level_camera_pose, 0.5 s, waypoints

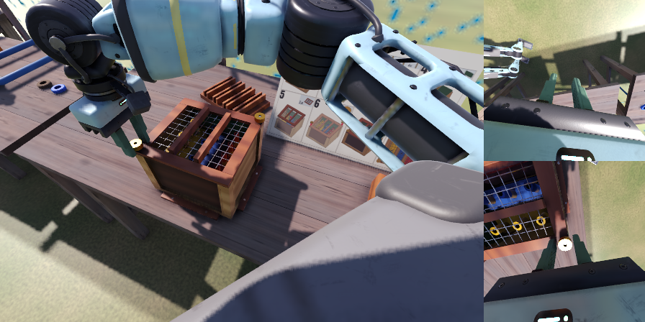R -212 315 295, -1 100 -1, -38 -1 -92, 33. L -503 163 43, 1 100 1, -67 0 75, 30. Base. Head -29 52. Camera 478, 0 78 62, 100 0 0
R447579324499600499462499408033 L374541261501600501433500575030 B500500500 E500500

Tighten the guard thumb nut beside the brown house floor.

R447579324500600499401499486018
